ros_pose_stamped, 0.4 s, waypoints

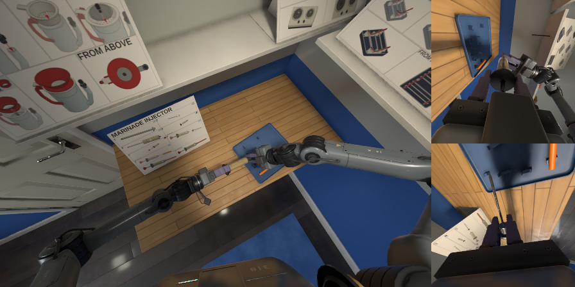R 389 -203 162, 26 45 -85, -90 -21 -39, 17. L 347 -72 185, 31 -94 -17, -6 -20 98, 52. Base. Head -9 69. Camera 215 -8 873, 36 -5 -93, -15 -99 0
right_pose: {position: {x: 0.3892, y: -0.2035, z: 0.1616}, orientation: {x: -0.778, y: 0.567, z: 0.026, w: 0.269}}
right_gripper: {position: 0.0169}
left_pose: {position: {x: 0.3469, y: -0.0717, z: 0.1854}, orientation: {x: 0.762, y: 0.075, z: 0.138, w: 0.629}}
left_gripper: {position: 0.0519}
base: {forward: 0.0000, left: 0.0000, turn_left: 0.000}
head: {pan: -0.149, tilt: 1.202}

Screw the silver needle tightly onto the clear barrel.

right_pose: {position: {x: 0.3893, y: -0.2032, z: 0.1615}, orientation: {x: -0.784, y: 0.570, z: 0.049, w: 0.243}}
right_gripper: {position: 0.0104}
left_pose: {position: {x: 0.3472, y: -0.0727, z: 0.1850}, orientation: {x: 0.718, y: -0.265, z: 0.396, w: 0.508}}
left_gripper: {position: 0.0425}
base: {forward: 0.0000, left: 0.0001, turn_left: 0.000}
head: {pan: -0.148, tilt: 1.201}
